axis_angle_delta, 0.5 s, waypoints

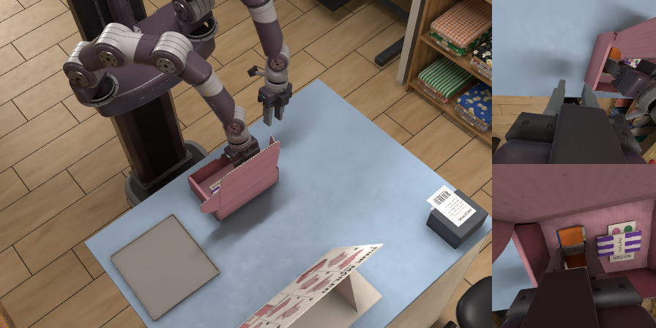R 460 44 37, 17 -1 -99, -5 -100 0, 41. L 417 189 136, 9 -21 -97, -1 -98 21, 34. Base. Camera 1298 -513 1584, -46 31 -83, 63 77 -7

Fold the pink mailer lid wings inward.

right position: -0.3 0.0 1.2; rotation: -0.09 0.13 0.99 0.5; gripper: 5.4
left position: 0.0 -0.2 0.0; rotation: -0.08 -0.66 0.75 0.7
base: 0.0 0.0 0.0
